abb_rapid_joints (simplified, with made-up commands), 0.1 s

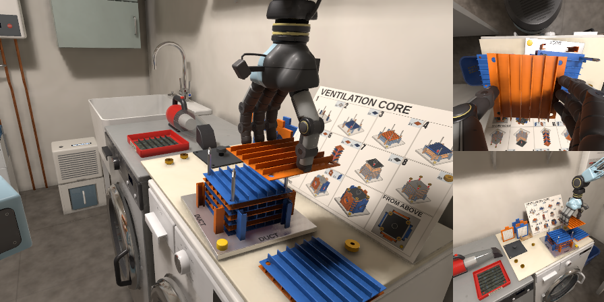R joints 59 20 36 116 -15 48 -82, 547 -261 221, 1 1 -100, 39 92 1, 114, tips 0 -71 176, 30 66 178, 0 66 178, -30 66 178. Torso joints 528. Base. Camera 92 -519 402, 71 60 -36, 65 -76 3
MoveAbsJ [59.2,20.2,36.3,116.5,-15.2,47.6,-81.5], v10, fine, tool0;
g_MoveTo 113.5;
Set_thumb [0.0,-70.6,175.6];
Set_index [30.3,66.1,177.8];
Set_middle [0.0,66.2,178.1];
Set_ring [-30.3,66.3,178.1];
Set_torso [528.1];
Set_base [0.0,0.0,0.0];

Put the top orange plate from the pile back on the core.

MoveAbsJ [55.1,19.2,36.8,117.1,-14.5,47.8,-76.3], v300, fine, tool0;
g_MoveTo 98.7;
Set_thumb [0.0,-52.4,176.2];
Set_index [30.3,55.4,178.0];
Set_middle [0.0,56.5,178.4];
Set_ring [-30.3,56.7,178.4];
Set_base [0.1,-0.1,0.0];
